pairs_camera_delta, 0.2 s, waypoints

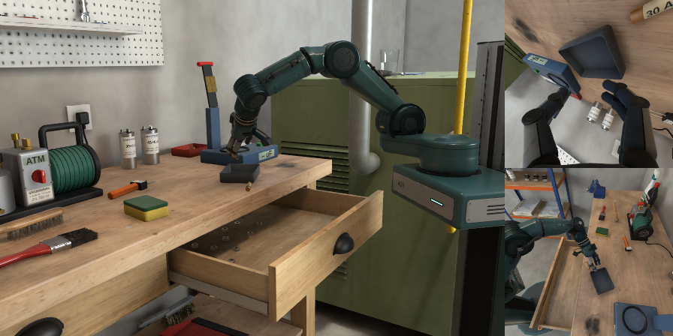R -35 -56 1241, -13 56 82, -59 62 -52, 45, tips 0 -35 122, 10 25 124, -10 24 123. Camera 1203, -2 -97 -22

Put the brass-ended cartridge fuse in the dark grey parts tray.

position x=+5 y=+13 z=-12 rotation rx=-9.8 ry=+12.6 rz=+6.4 grip=-12 thumb thumb_x=+0 thumb_y=+11 thumb_z=+0 index index_x=+0 index_y=-4 index_z=+0 middle middle_x=+0 middle_y=-3 middle_z=+0
